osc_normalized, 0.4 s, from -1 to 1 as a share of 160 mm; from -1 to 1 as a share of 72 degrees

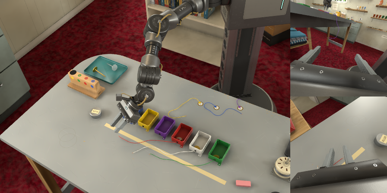R 624 -775 928, 31 -70 -64, -91 -40 0, 28. L 473 137 745, -14 -98 -13, -99 14 -3, 110. Camera 1514 -609 2062, -68 -2 -73, 7 99 -8

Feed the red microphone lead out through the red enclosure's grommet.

[-0.053, 0.538, 0.019, 0.078, 0.018, 0.158, 0.49, 0.000, -0.002, 0.000, 0.000, 0.000, 0.000, -1.00]
